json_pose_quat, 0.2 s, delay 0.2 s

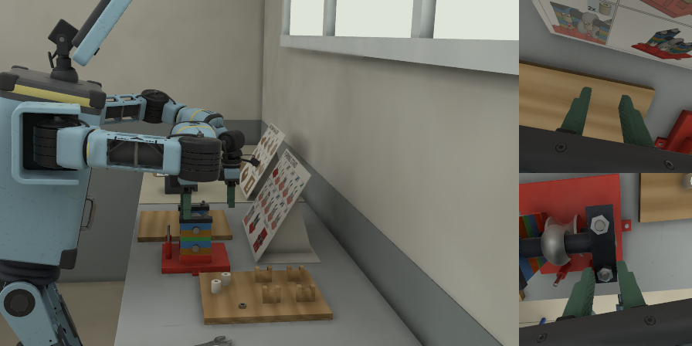R 343 -85 162, 0 -1 -100, 0 -100 1, 28. L 546 226 100, 1 0 -100, -14 -99 0, 35. Base. Camera 70 -1742 648, 27 94 -22, 96 -27 3
{"right": {"position": [0.343, -0.085, 0.162], "rotation": [0.004, 1.000, 0.001, 0.000], "gripper": 0.028}, "left": {"position": [0.546, 0.226, 0.100], "rotation": [0.000, 0.997, -0.071, 0.004], "gripper": 0.035}, "base": [0.000, 0.000, 0.000]}

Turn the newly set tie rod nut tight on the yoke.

{"right": {"position": [0.343, -0.085, 0.163], "rotation": [0.003, 0.887, 0.463, -0.002]}}
